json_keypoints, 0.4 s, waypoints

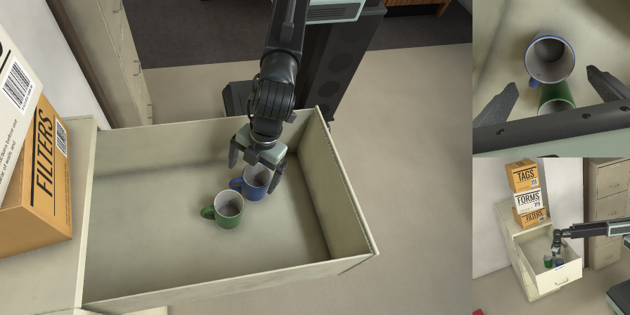R 352 739 122, 9 8 -99, -70 72 0, 110. Camera 483 1083 791, -13 -51 -85, -98 17 5
{"arm": {"points": [341.2, 729.2, 240.9, 397.1, 692.5, 121.9, 306.3, 785.5, 121.5]}}

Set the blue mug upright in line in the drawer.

{"arm": {"points": [332.1, 721.4, 240.0, 377.2, 674.9, 119.9, 286.3, 767.9, 120.1]}}
